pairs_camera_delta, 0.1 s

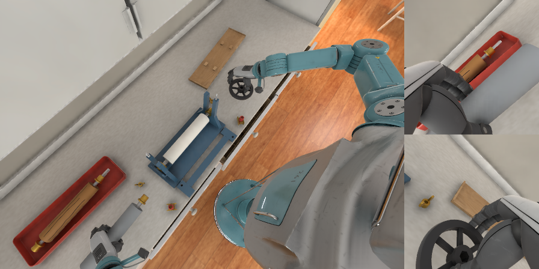R 162 -220 850, -1 35 94, -78 -59 21, 63, tips 16 8 125, 21 87 125, 4 86 125. L -296 338 628, -12 26 96, 78 63 -8, 40, tips 15 -18 124, 20 -74 125, 4 -74 125. Base. Camera 801, 1 -35 -93

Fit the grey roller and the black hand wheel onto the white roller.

R: position x=+1 y=-7 z=-20 grip=-15 thumb thumb_x=+2 thumb_y=+34 thumb_z=-6 index index_x=-1 index_y=-22 index_z=-2 middle middle_x=+1 middle_y=-13 middle_z=-2 | L: position x=+1 y=-7 z=-21 rotation rx=+0.0 ry=-0.1 rz=+0.0 grip=-14 thumb thumb_x=+3 thumb_y=-33 thumb_z=-9 index index_x=+0 index_y=+20 index_z=-5 middle middle_x=+1 middle_y=+11 middle_z=-3 | base forward=+0 left=+0 turn_left=+0.0
